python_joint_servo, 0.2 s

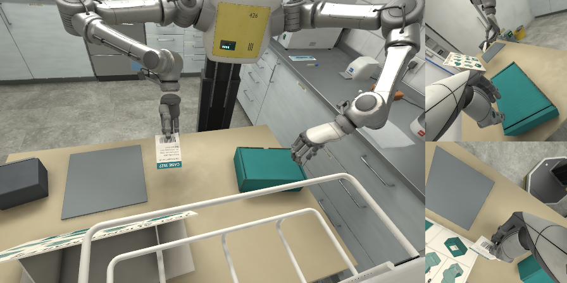R joints 56 80 -59 125 -120 65 60, 575 -294 166, 93 9 -35, -35 -3 -94, 0, tips 17 44 134, 25 56 135, 6 56 135, -11 51 132. L joints 102 55 -129 87 -7 36 81, 656 152 156, 7 0 -100, -3 100 0, 30, tips 15 -27 135, 25 -73 136, 6 -74 136, -12 -74 132. Torso joints 806. Base. Camera 1089 -269 686, -68 16 -72, 11 99 12
right.servo_j([0.981, 1.398, -1.033, 2.178, -2.102, 1.134, 1.042])
right.gripper.move(0.000)
right.move_thumb(0.017, 0.044, 0.134)
right.move_index(0.025, 0.056, 0.135)
right.move_middle(0.006, 0.056, 0.135)
right.move_ring(-0.011, 0.051, 0.132)
left.servo_j([1.778, 0.967, -2.253, 1.511, -0.116, 0.628, 1.414])
left.gripper.move(0.030)
left.move_thumb(0.015, -0.027, 0.135)
left.move_index(0.025, -0.073, 0.136)
left.move_middle(0.006, -0.074, 0.136)
left.move_ring(-0.012, -0.074, 0.132)
torso.move(0.806)
base.move(0.000, 0.000, 0.000)

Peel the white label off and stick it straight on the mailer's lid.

right.servo_j([1.060, 1.204, -1.041, 2.196, -2.170, 1.343, 1.215])
right.move_thumb(0.016, 0.053, 0.131)
right.move_index(0.023, 0.050, 0.133)
right.move_middle(0.007, 0.053, 0.134)
left.servo_j([1.776, 0.968, -2.252, 1.511, -0.116, 0.627, 1.412])
left.move_thumb(0.014, -0.027, 0.135)
